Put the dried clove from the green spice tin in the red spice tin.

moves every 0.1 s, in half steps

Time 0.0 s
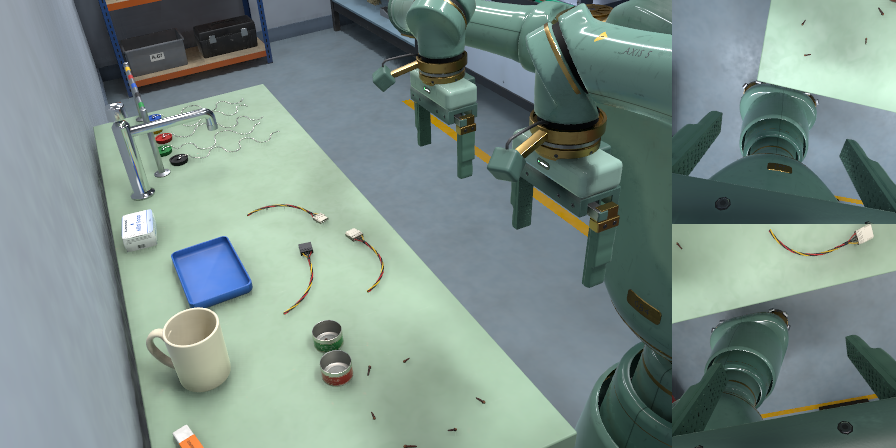C534 R532619463499600500463499593110e531583532 L552611388500600499463501593110e579547322

R500500500500500500460
R494502494500506500460
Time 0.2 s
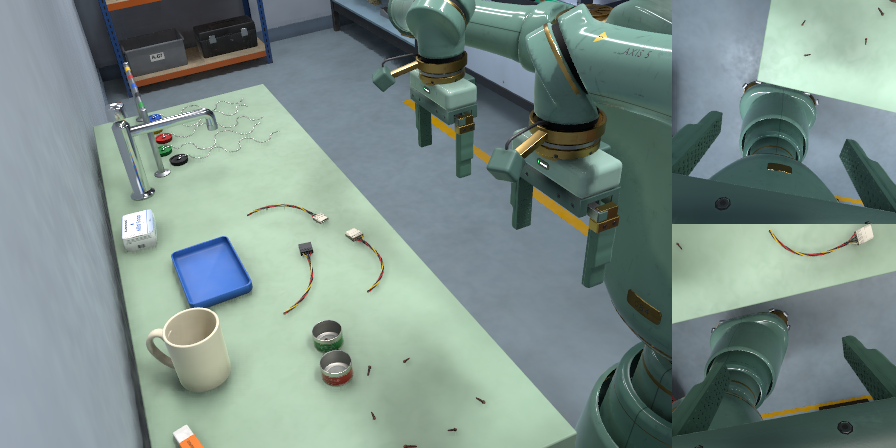C534 R532619463499600500463499593089e531583532 L551611388500600499463501593110e579547322

R480508485500516500460
R464518474500526500460
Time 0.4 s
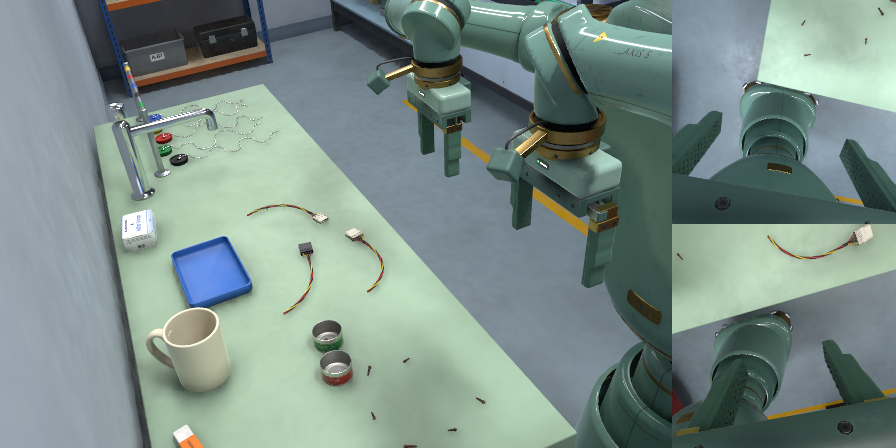C534 R529621461499600501470499595055e530583531 L551611388500600499463501593110e579547322

R450526462500532500460
R440530455500534500470
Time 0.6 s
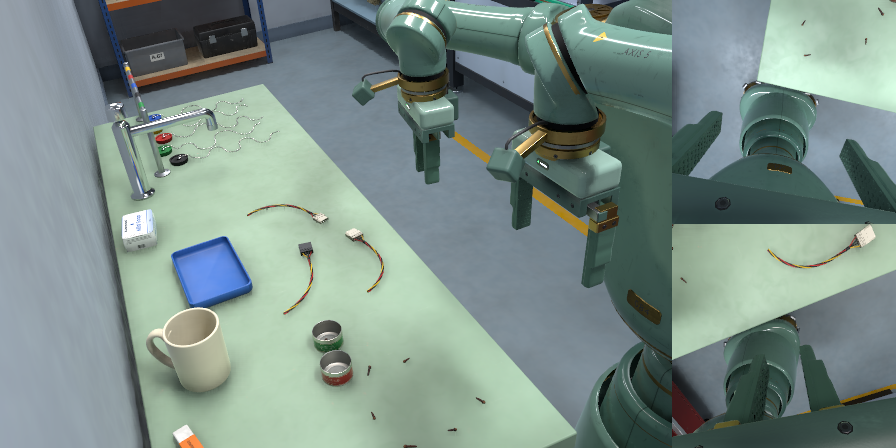C534 R523624457500600501482499598015e527584528 L551611388500600499463501593110e579547322

R436534451499536501500 L503498500
R435538449499536501500
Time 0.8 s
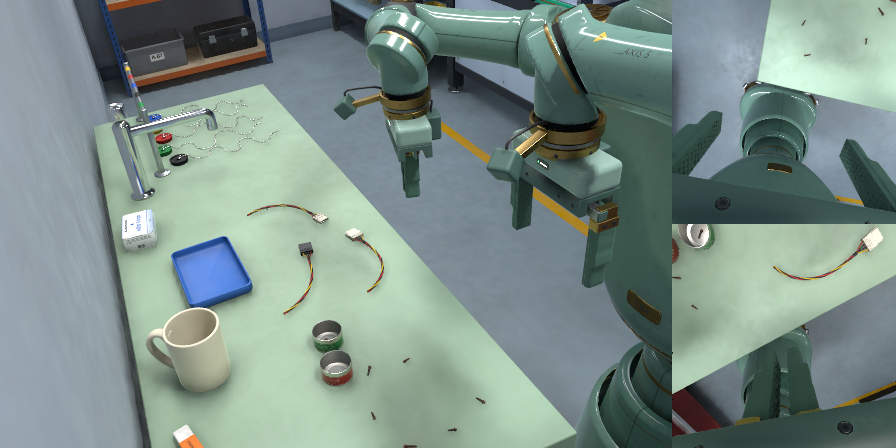C534 R516627452500600501494499600009e523586523 L552611388500600499463501593110e579547322

R436540451499536501500
R434542452499536501500 L500500500
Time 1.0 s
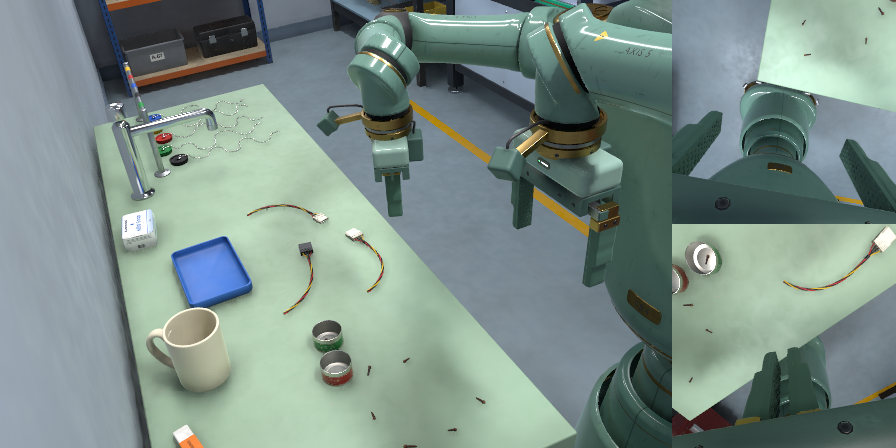C534 R510632447501600501507499600009e519588518 L552611388500600499463501593110e579547322

R436544453499538501500e476530451
R437544452500536503500e477532450
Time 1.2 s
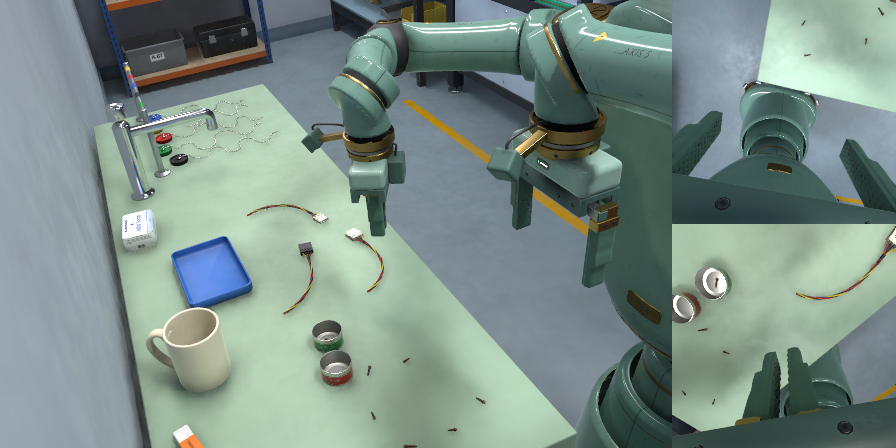C534 R503636442501600501521499598009e517591513 L551611388500600499463501593110e579547322

R437546452499536501500e478530449
R439548453499536501500e481530449
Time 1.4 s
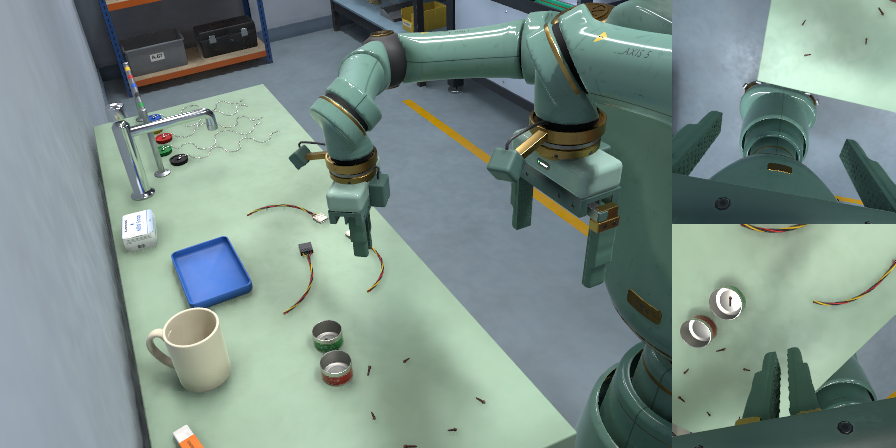C534 R496641437501600501533499594009e514594507 L552611388500600499463501593110e579547322

R440550455499536501500
R446548458498536504500
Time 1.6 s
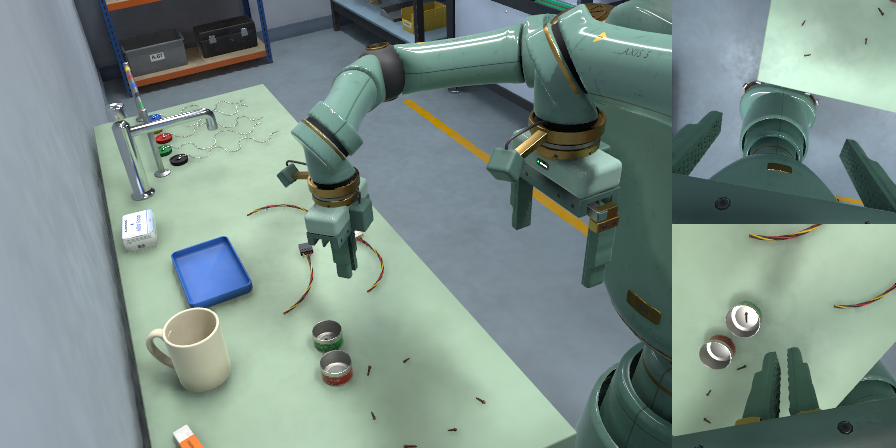C534 R490647433501600501545499589009e513597501 L551611388500600499463501593110e579547322

R453546465498536504500
R464536474499534501500
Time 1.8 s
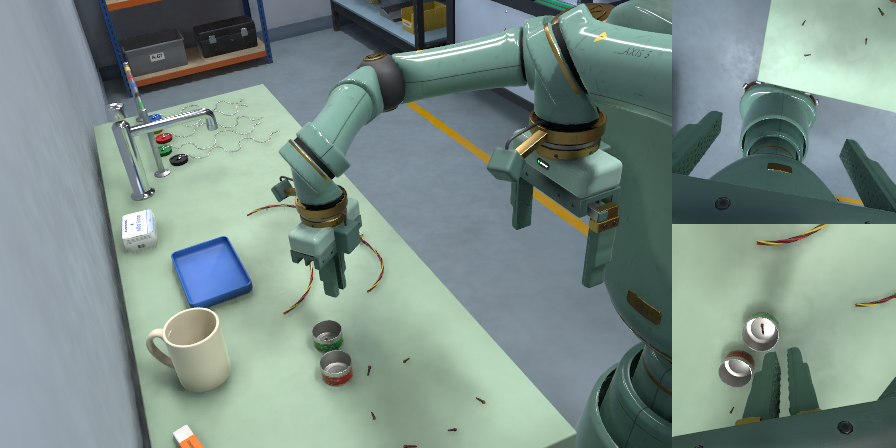C534 R486651429501600501556499583009e512599497 L551611388500600499463501593110e579547322

R476526481499528501500
R487514490499518501500
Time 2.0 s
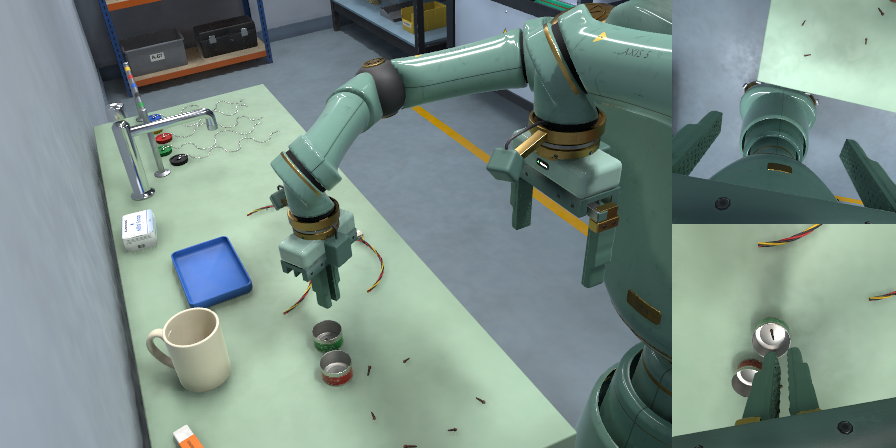C534 R484654428501600501563499577009e511601494 L551611388500600499463501593110e579547322

hold
R500500500
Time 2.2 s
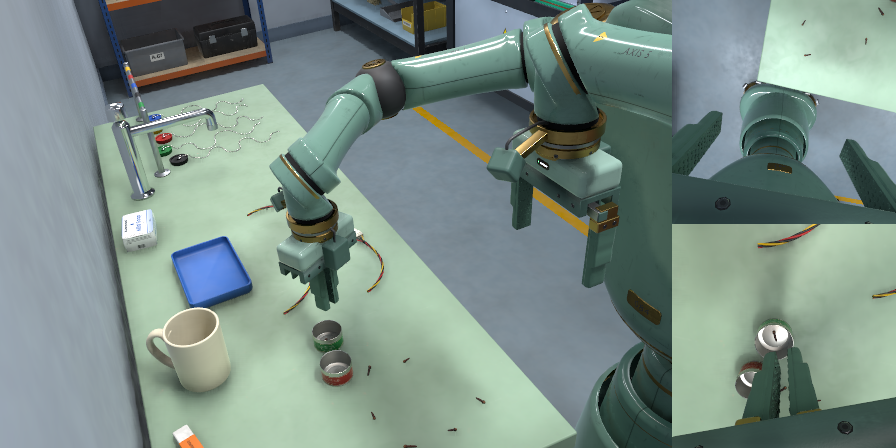C534 R483654427500600500565500576009e511601493 L551611388500600499463501593110e579547322

hold
hold
R497510494
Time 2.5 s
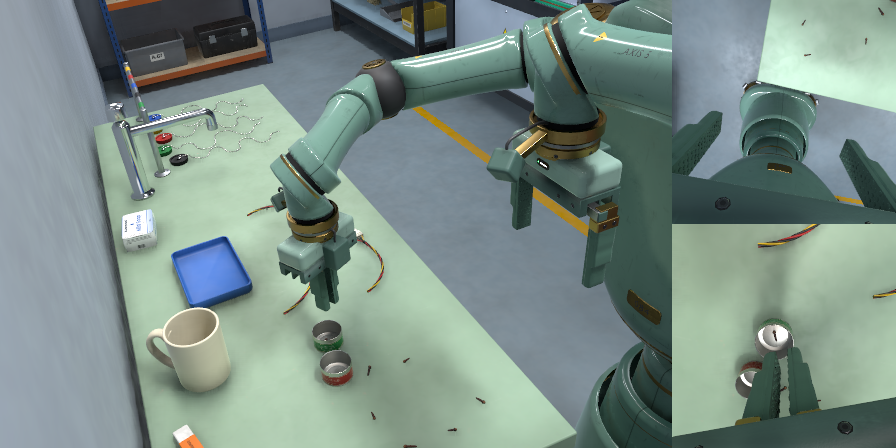C534 R483654427500600500565500576009e511601493 L551611388500600499463501593110e579547322

R493526487500502500500
R492538486500504500500
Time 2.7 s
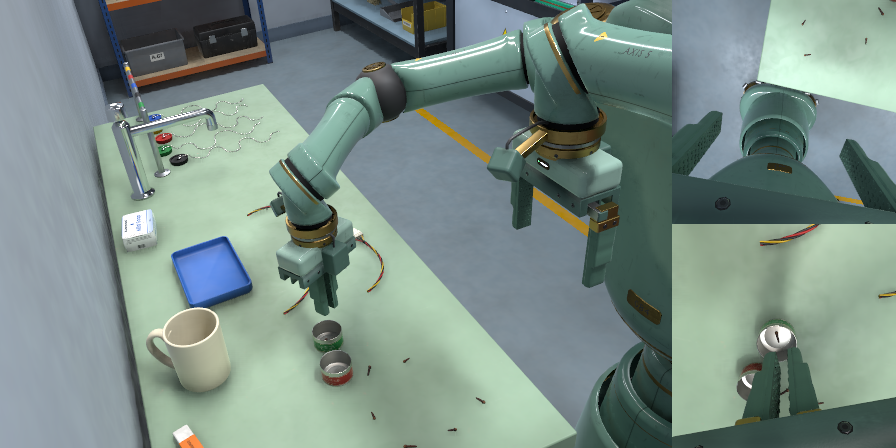C534 R482657426500600500565500576009e511603492 L552611388500600499463501593110e579547322

R493542490499504501500
R497542497500504503500
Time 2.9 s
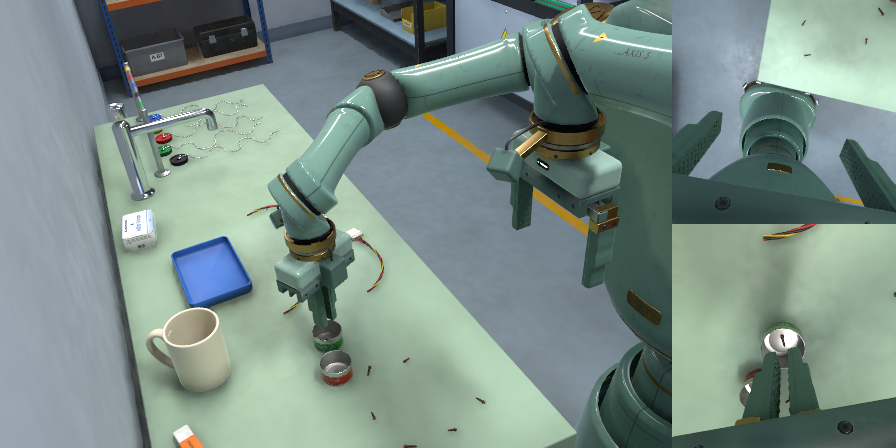C534 R482661425500600500566500575009e511605490 L551611388500600499463501593110e579547322

R501542499
R501538499
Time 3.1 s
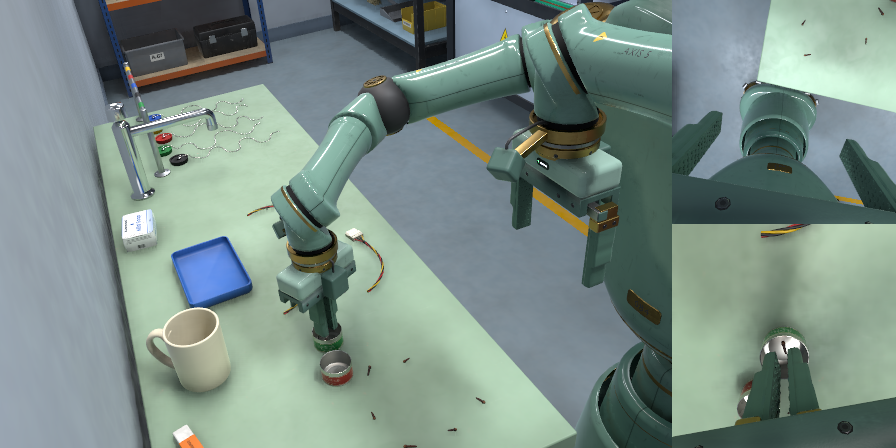C534 R482666425500600500567500574009e512607490 L551611388500600499463501593110e579547322

R500530500
R501522501
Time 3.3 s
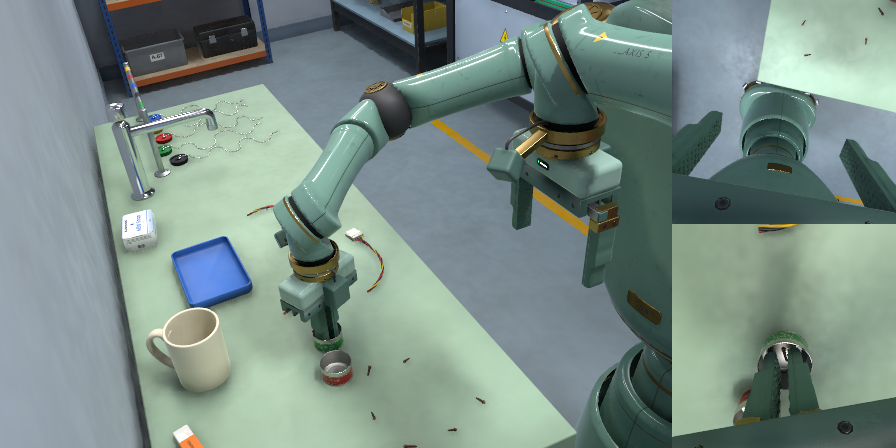C534 R481669425500600500567500574009e512609489 L551611388500600499463501593110e579547322

R501512501
R500506500
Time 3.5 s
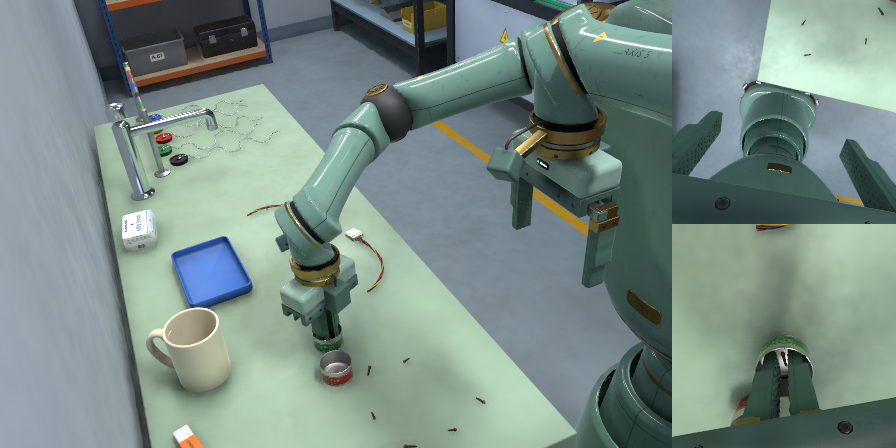C534 R481671425500600500567500574009e513610489 L551611388500600499463501593110e579547322

hold
hold
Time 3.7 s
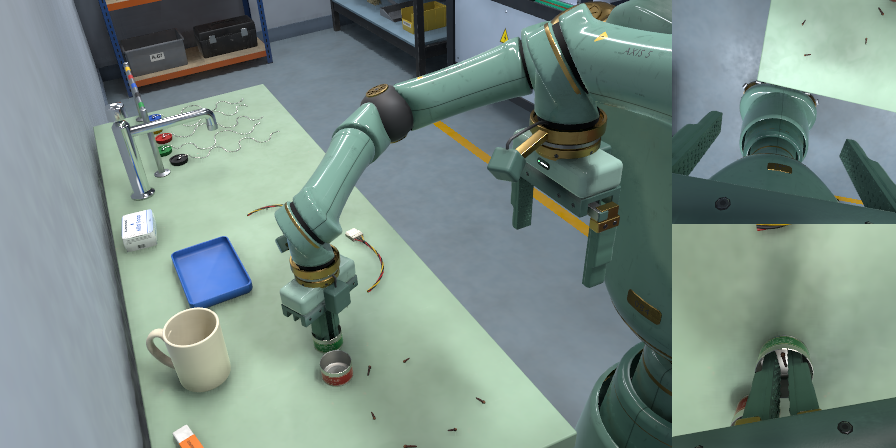C534 R481671425499600500567500574009e513610489 L552611388500600499463501593110e579547322

R503502500500500500497
hold
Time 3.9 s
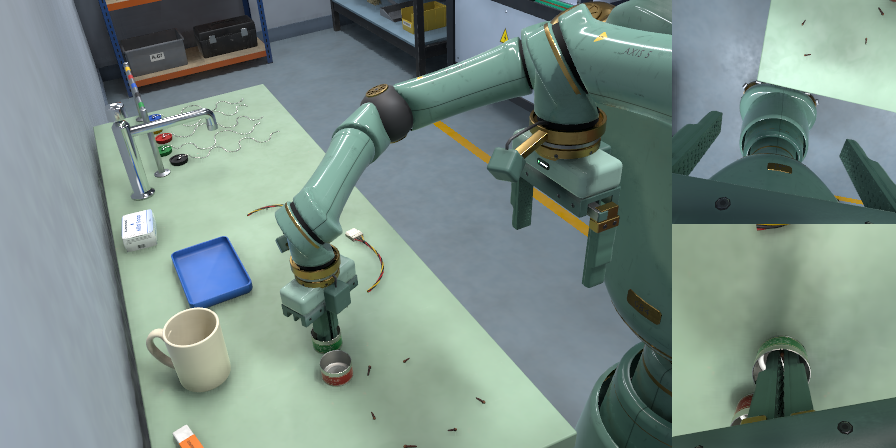C534 R481671425499600500567500574003e513610489 L552611388500600499463501593110e579547322

R500502500500500500497
hold
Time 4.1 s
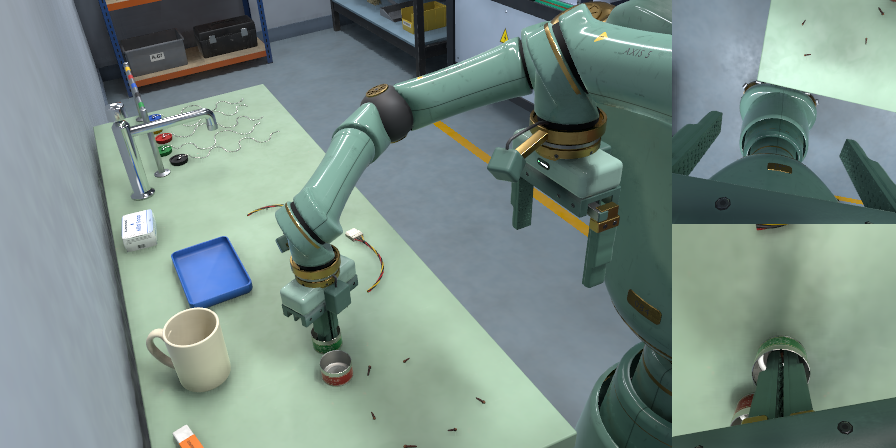C534 R481671425499600500567500574002e513610489 L552611388500600499463501593110e579547322

R500502500
R501502501500500500507
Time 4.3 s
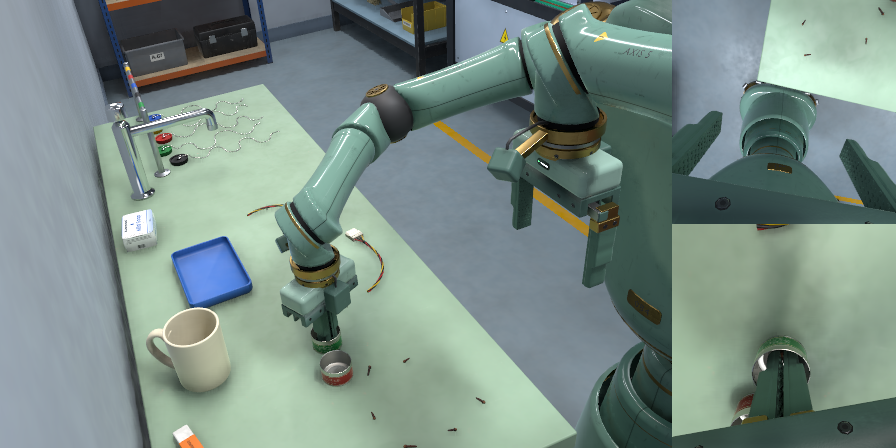C534 R481671425499600500567500574002e513610489 L552611388500600499463501593110e579547322

hold
hold
hold
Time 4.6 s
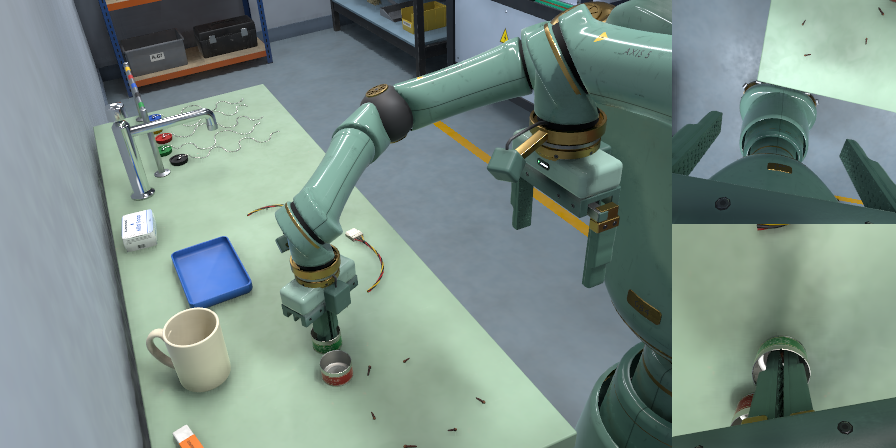C534 R481671425499600500567500574003e513610489 L552611388500600499463501593110e579547322

R501490501
R501478501
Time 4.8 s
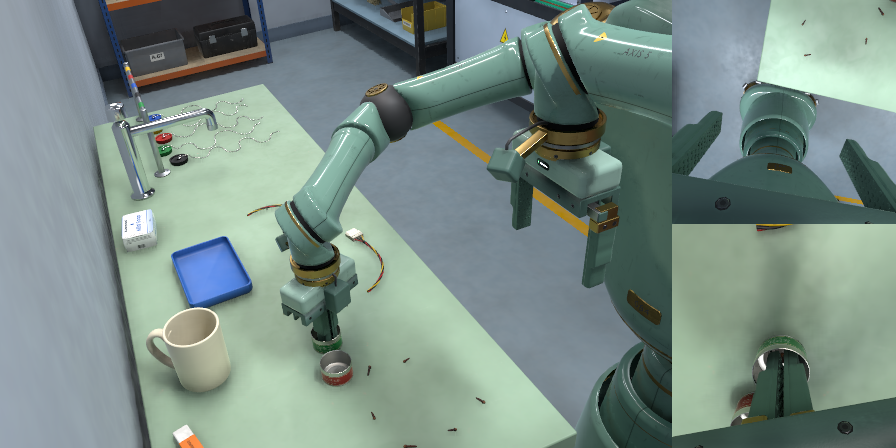C534 R481670425499600500567500574003e513610489 L551611388500600499463501593110e579547322

R500460500
R501450499
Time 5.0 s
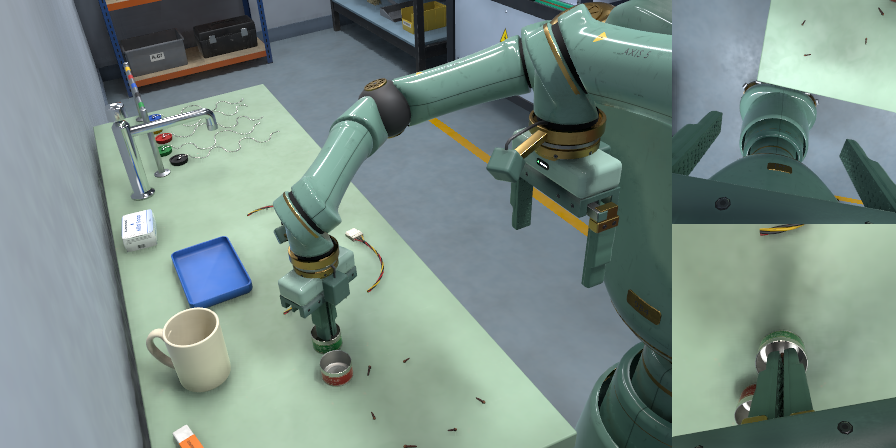C534 R481665425499600500567500574003e512608490 L551611388500600499463501593110e579547322

R502450493
R503460486
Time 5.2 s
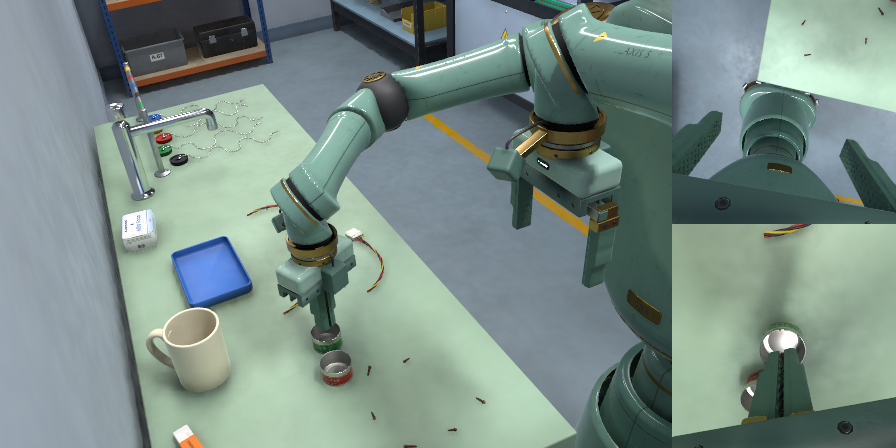C534 R482661424499600500567500574003e511605490 L551611388500600499463501593110e579547322

R508468468
R512476449499500499500
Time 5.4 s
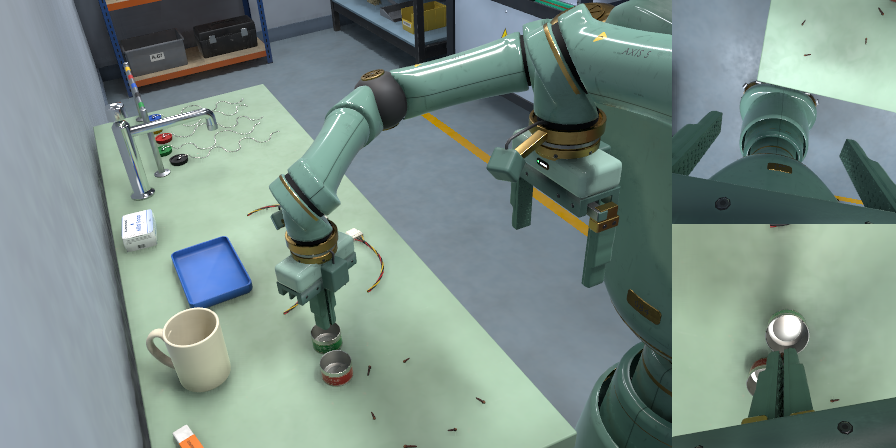C534 R482658420500600500567500574003e511603487 L551611388500600499463501593110e579547322

R514488439e494498448
R513502441e498508446
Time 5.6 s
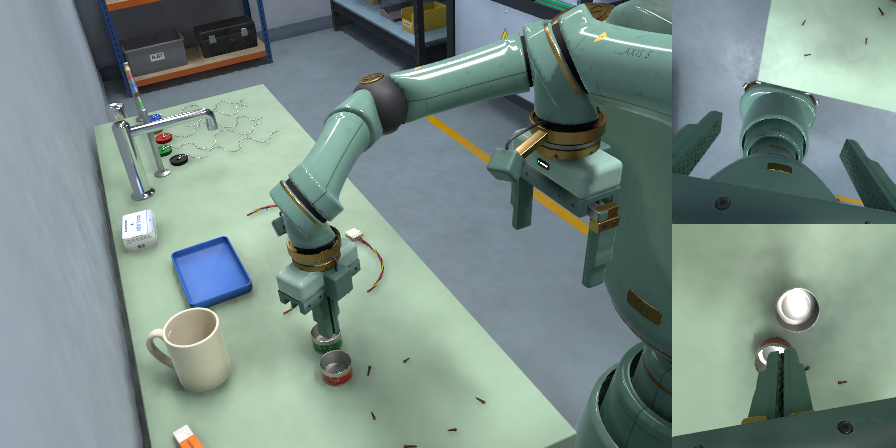C534 R484657414500600500567500574003e510603482 L552611388500600499463501593110e579547322

R509510458500500500500e501512460
R506512475
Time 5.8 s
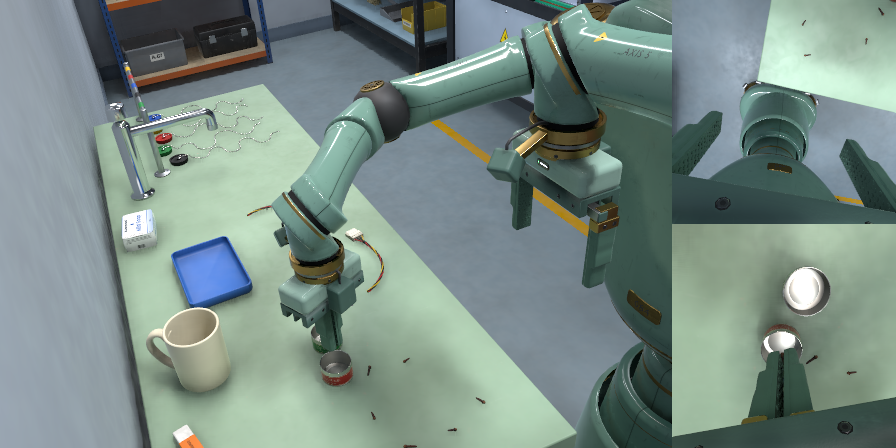C534 R484658410500600500567500574003e510604477 L551611388500600499463501593110e579547322

R504508490
hold
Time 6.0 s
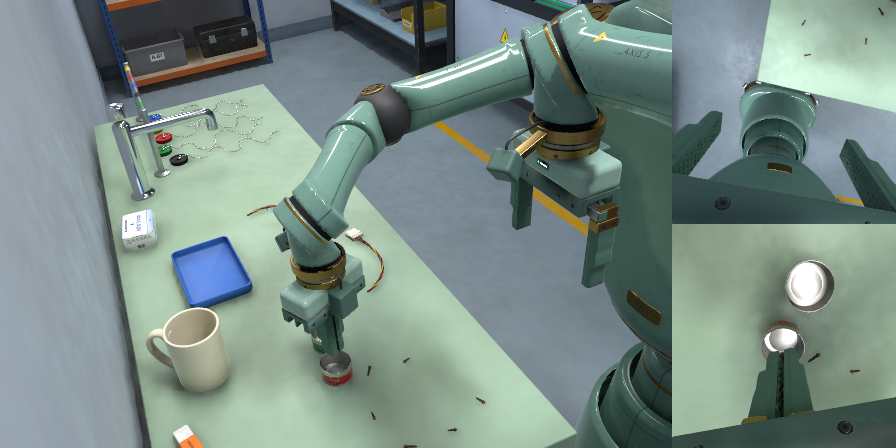C534 R485659409500600500567500574003e510605476 L551611388500600499463501593110e579547322

hold
hold
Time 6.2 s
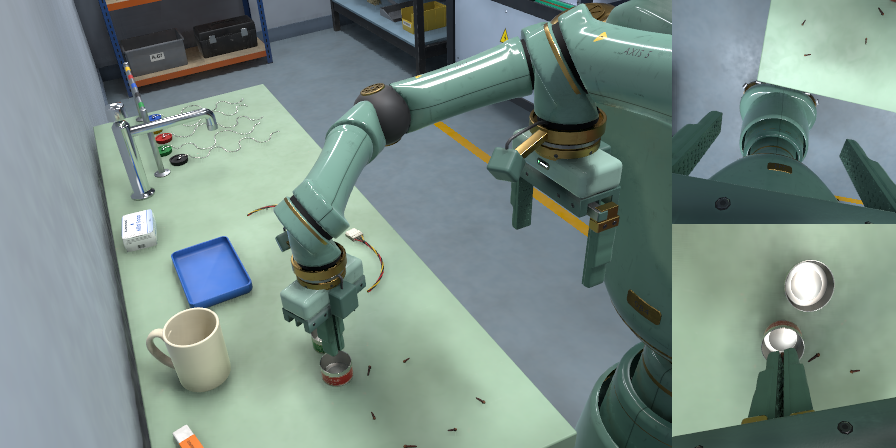C534 R485659409500600500567500574003e510605476 L551611388500600499463501593110e579547322

R500512500
R499526499
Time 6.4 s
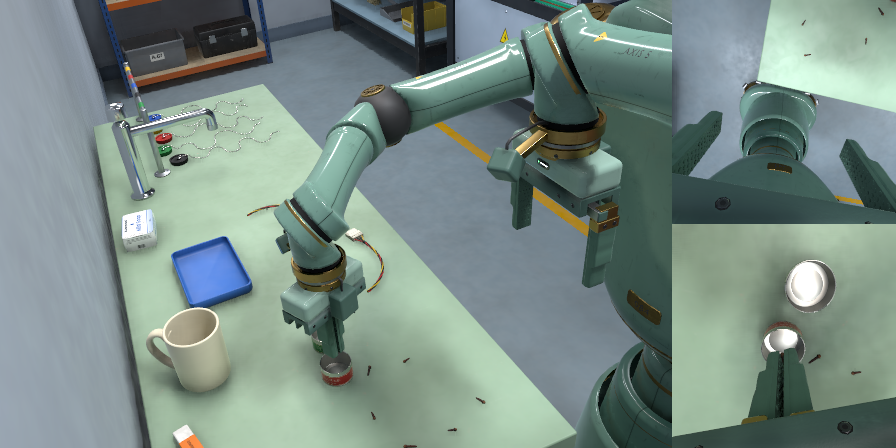C534 R485661409500600500567500574003e510605476 L552611388500600499463501593110e579547322

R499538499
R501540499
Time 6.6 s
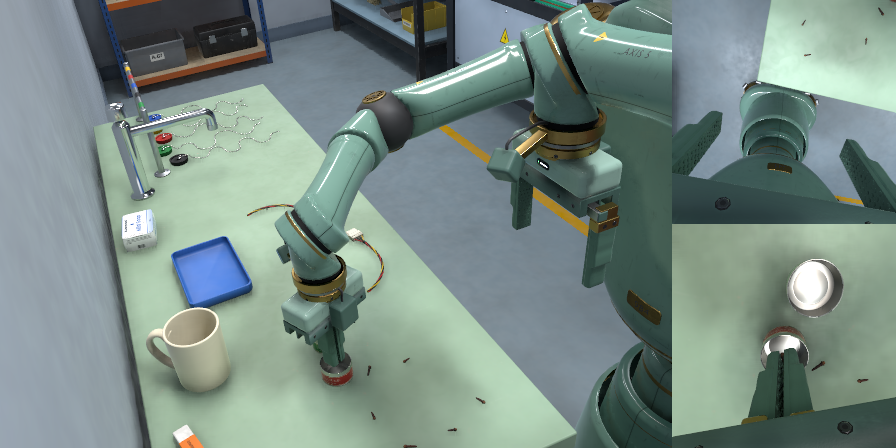C534 R484665409500600500567500574003e511607475 L551611388500600499463501593110e579547322

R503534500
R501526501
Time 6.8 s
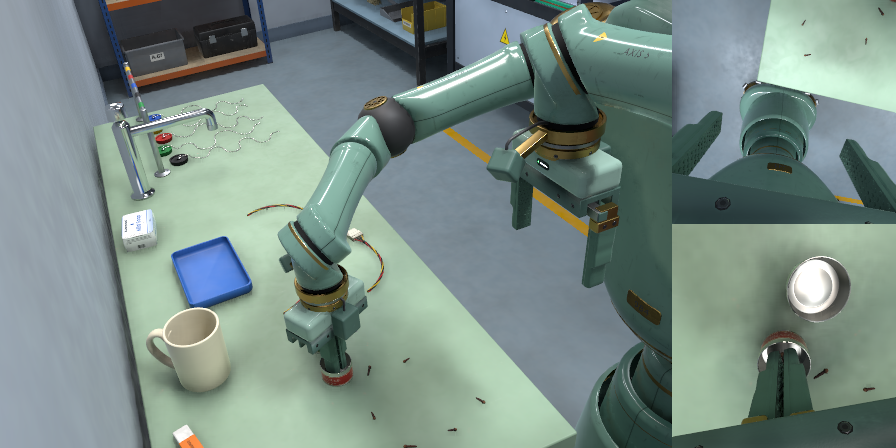C534 R485668409500600500567500574003e511609475 L551611388500600499463501593110e579547322

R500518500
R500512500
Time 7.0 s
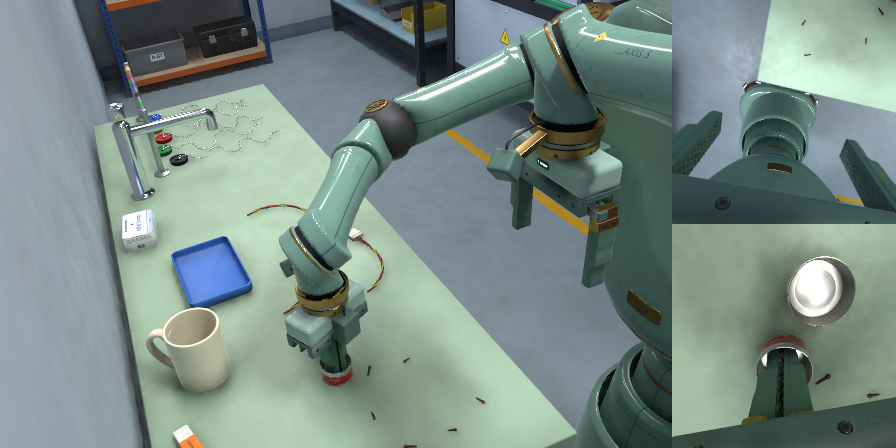C534 R484670409500600500567500574003e512611475 L551611388500600499463501593110e579547322

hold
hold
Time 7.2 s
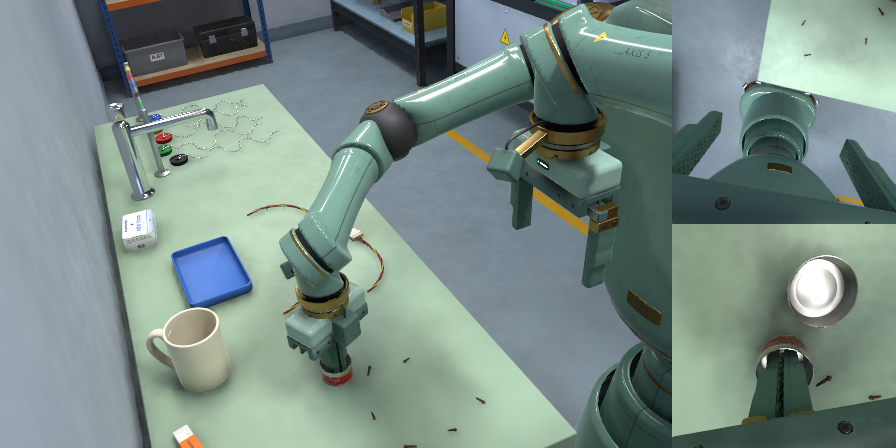C534 R484671409500600500567500574003e512611475 L551611388500600499463501593110e579547322

hold
hold
hold
R501498501
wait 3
R501498499500500500510
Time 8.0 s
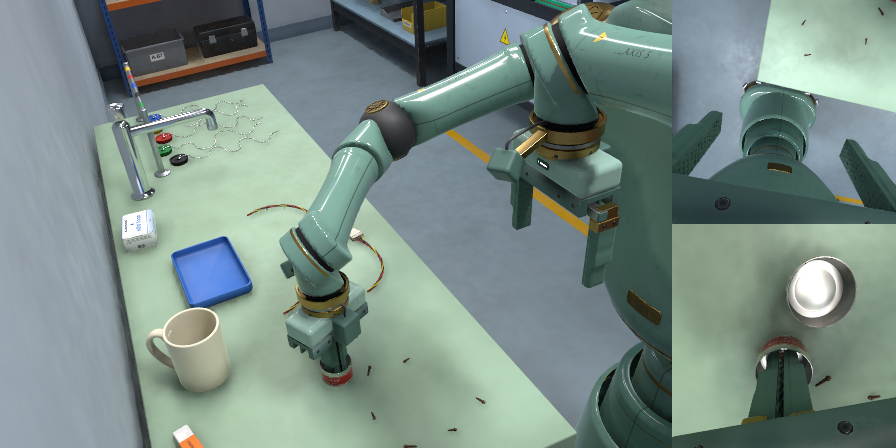C534 R484671409500600500567500574003e512611475 L551611388500600499463501593110e579547322

R501498499500500500507
hold
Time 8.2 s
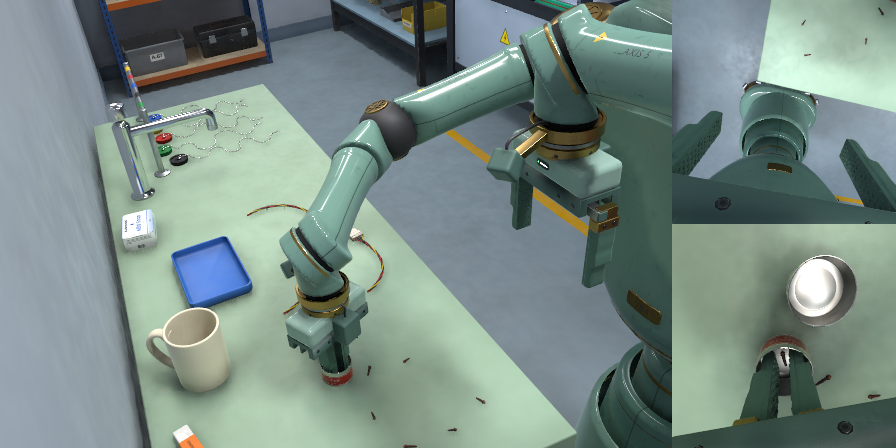C534 R485670409500600500567500574010e512611475 L551611388500600499463501593110e579547322

hold
R501492501
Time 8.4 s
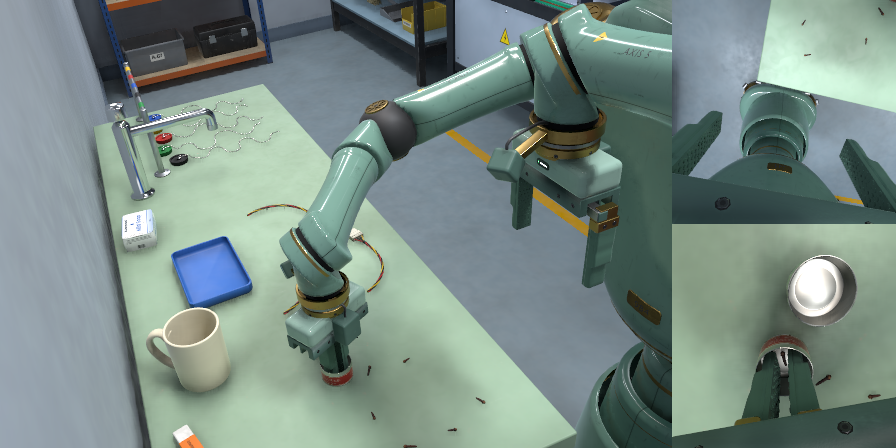C534 R485670409500600500567500574010e512611475 L551611388500600499463501593110e579547322

R501478501
R501460501
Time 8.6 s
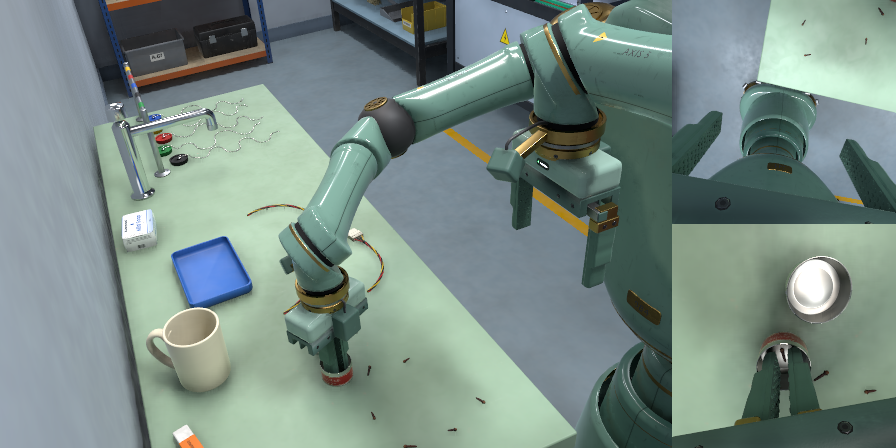C534 R485668409500600500567500574010e512610475 L551611388500600499463501593110e579547322

R500442500
R501430501
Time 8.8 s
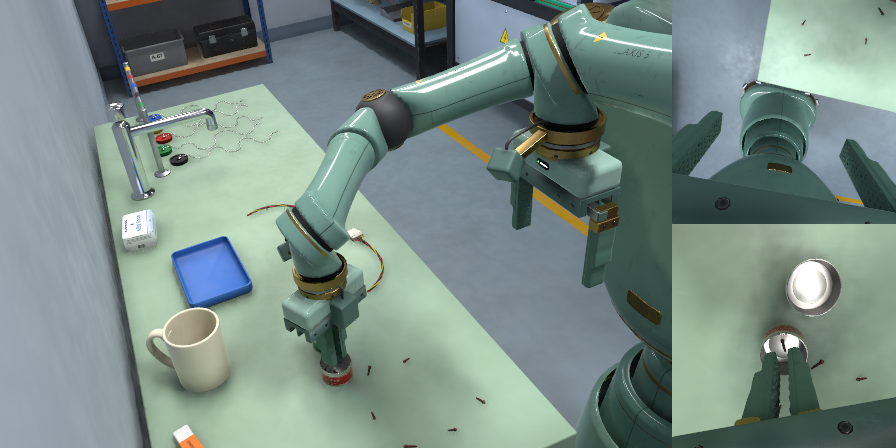C534 R485661409500600500567500574010e511607476 L551611388500600499463501593110e579547322

R506424503
R508430506500500500540
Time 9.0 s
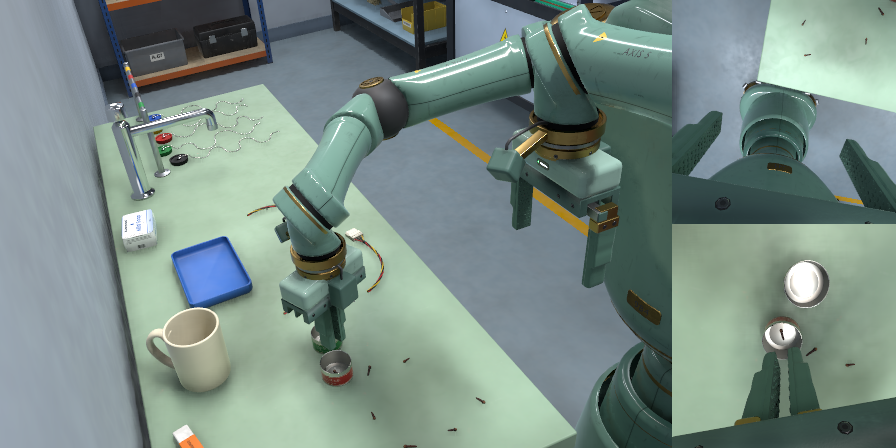C534 R485653409500600499567500574010e510602477 L551611388500600499463501593110e579547322

R508442506500500500540
R507460504501500499540
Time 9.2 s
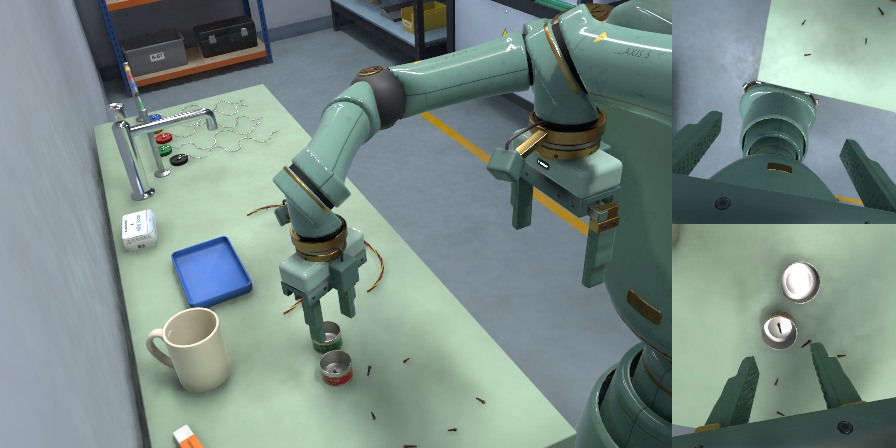C534 R486648410500600499567501574052e509598478 L551611388500600499463501593110e579547322

R504480502501500499531
hold
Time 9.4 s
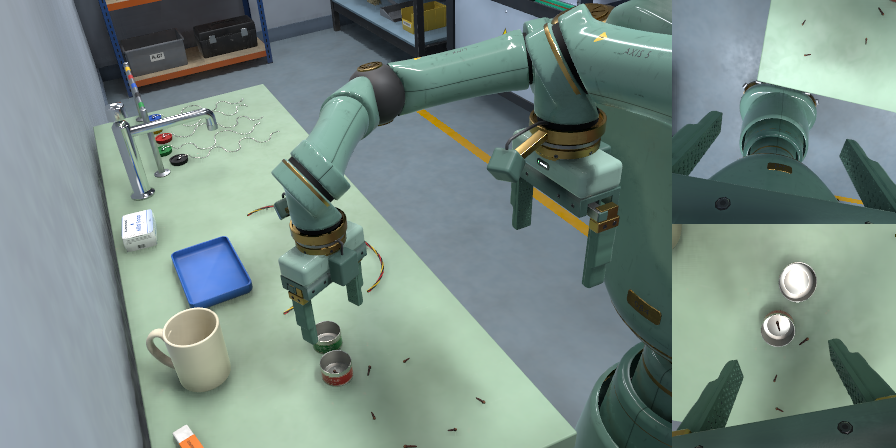C534 R486647410500600500567500574080e509596478 L551611388500600499463501593110e579547322

hold
R501500501
